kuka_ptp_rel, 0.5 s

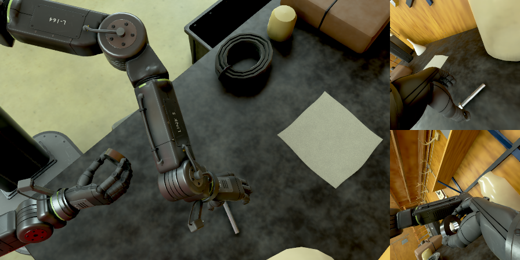R joints 45 8 -68 90 -154 -5 -91, 457 230 207, -26 97 0, 88 23 42, 45, tips 12 8 104, 18 65 105, 3 66 106, -11 60 102, -23 61 91. L joints 86 41 -102 68 54 -72 99, 660 363 64, 7 -4 -100, -50 -86 0, 66, tips 13 0 105, 18 -79 105, 3 -78 106, -10 -79 102, -23 -78 90. Torso joints 738. Camera 748 170 919, -29 28 -91, 70 72 0

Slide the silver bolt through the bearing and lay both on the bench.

R: PTP_REL {A1 0.03, A2 -0.02, A3 -0.02, A4 -0.06, A5 0.01, A6 -0.03, A7 0.02}
R: GRIP(29.6)
R: SET_thumb({thumb_x 1.0, thumb_y 0.8, thumb_z 0.9})
R: SET_middle({middle_x 0.4, middle_y -1.0, middle_z -0.8})
L: PTP_REL {A1 -2.13, A2 -1.31, A3 -0.04, A4 -2.59, A5 -0.73, A6 2.04, A7 0.32}
L: GRIP(39.4)
L: SET_thumb({thumb_x 0.0, thumb_y -14.0, thumb_z 0.1})
L: SET_index({index_x 0.0, index_y 14.0, index_z 0.0})
L: SET_middle({middle_x 0.0, middle_y 13.8, middle_z 0.1})
L: SET_ring({ring_x 0.0, ring_y 14.3, ring_z 0.0})
L: SET_little({little_x 0.4, little_y 14.5, little_z 2.1})
